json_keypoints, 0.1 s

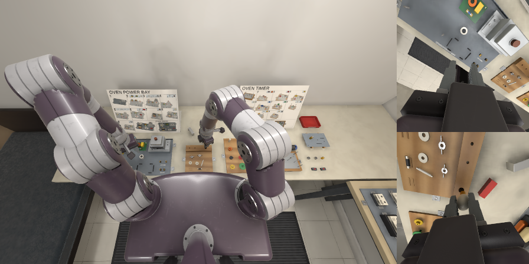R 407 -45 88, 1 0 -100, 92 39 1, 24. L 308 327 207, 0 0 -100, 47 -88 0, 29. Base. Camera 32 1 907, 48 0 -87, -1 -100 0
{"right": {"points": [405.6, -45.7, 207.5, 386.3, -53.9, 87.3, 426.8, -36.6, 87.7]}, "left": {"points": [307.4, 326.3, 326.6, 319.2, 305.1, 206.6, 296.0, 348.7, 206.7]}, "base": [0.0, 0.0, 0.000]}

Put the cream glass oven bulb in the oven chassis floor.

{"right": {"points": [415.0, -37.8, 231.8, 398.7, -49.4, 111.8, 430.4, -25.1, 111.8]}, "left": {"points": [307.7, 326.5, 326.3, 319.5, 305.3, 206.2, 296.3, 349.0, 206.4]}, "base": [0.1, -0.1, 0.000]}
